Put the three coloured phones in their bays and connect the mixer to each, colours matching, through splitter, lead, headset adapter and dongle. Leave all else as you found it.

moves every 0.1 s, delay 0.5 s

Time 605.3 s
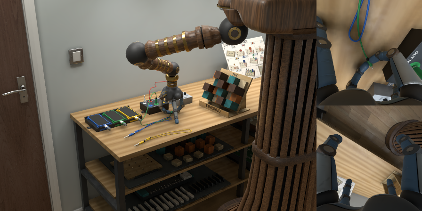C523 R721666810500600500407500462195t500390679i609500679m500609679r391500679e800606742 L518737768499600504402500482008t500513663i645500658m500486663r354500658e475622682

Li496500503
Li497500503r504500503
Lr502500501
hold
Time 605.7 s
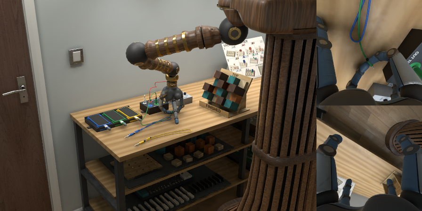C523 R721666810500600500407500462195t500390679i609500679m500609679r391500679e800606742 L518737768499600503402500482005t500512662i644500659m500487662r359500661e475622682

hold
L500500500
L500498500
L500493499
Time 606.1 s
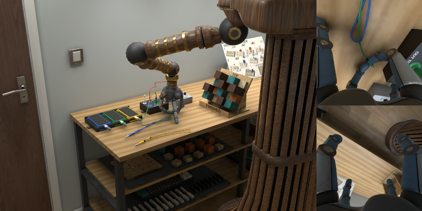C523 R721666810500600500407500462195t500390679i609500679m500609679r391500679e800606742 L518737768499600503402500482005t500512662i643500661m499487662r364500666e475621683

L500487497
L501482494502499500500i498500502m501505497r501500501
L503478490502499500500t500497498i498500502m501506496r503500502
L505478483503499501500
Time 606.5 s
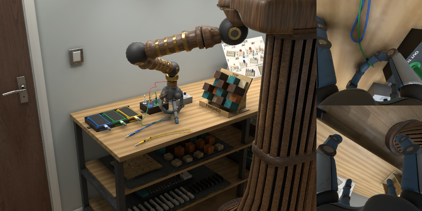C523 R721666810500600500407500462195t500390679i609500679m500609679r391500679e800606742 L518737768499600503402500482004t500511662i643500660m500487662r365500666e475621683

L508480475503498500500t500495497i497500502m501508495r505500503
L509484466501497500500t500495496m501508494r505500503
L508488461501496500500t500494496i499500501m501509494r505500503
L503493458501494500500i501500499m501510493r505500503e499493462
